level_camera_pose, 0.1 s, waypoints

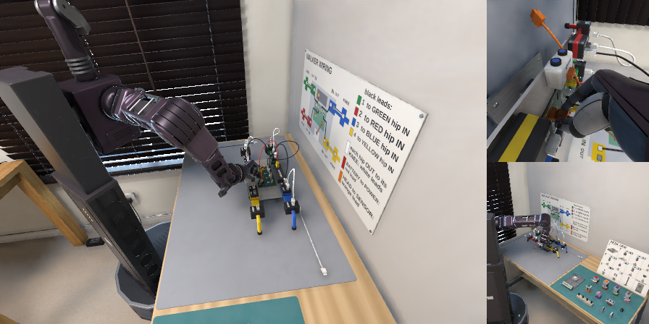R 23 556 636, 77 63 8, -7 -5 100, 4, tips 12 28 104, 13 51 106, 6 38 53, -8 36 47, -18 35 42. Base. Camera 646, -5 60 80, 100 8 0
R506639409577563508493495600004t500500500i500500500m500500500r500500500l500500500 B500500500

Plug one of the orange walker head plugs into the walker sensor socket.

R506640409577563511498485599000t506521492i504478491m500499500l500499501
